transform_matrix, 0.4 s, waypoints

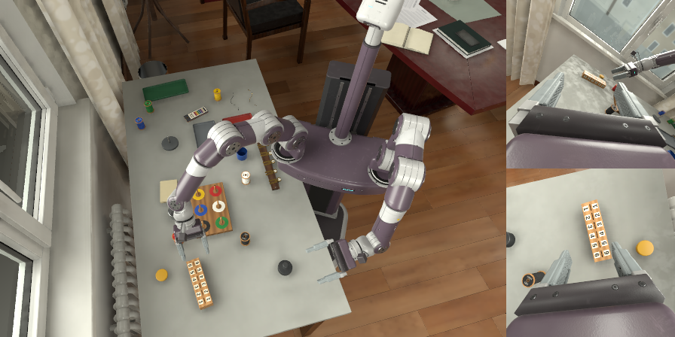R 526 -412 133, 47 32 -82, 55 -84 -1, 75. L 478 5 214, 57 -81 -12, -73 -57 37, 94. Base. Camera 869 -91 1373, -51 -15 -85, -28 96 0
right matrix: 0.694 0.546 0.469 0.526 0.444 -0.838 0.317 -0.412 0.566 -0.012 -0.824 0.133; gripper: 0.075
left matrix: 0.367 -0.732 0.574 0.478 0.127 -0.572 -0.810 0.005 0.922 0.370 -0.117 0.214; gripper: 0.094
base: 0.000 0.000 0.000

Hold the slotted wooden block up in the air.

right matrix: 0.636 0.613 0.469 0.597 0.495 -0.790 0.362 -0.382 0.593 0.002 -0.806 0.097
left matrix: 0.366 -0.733 0.574 0.478 0.128 -0.571 -0.811 0.005 0.922 0.370 -0.115 0.214
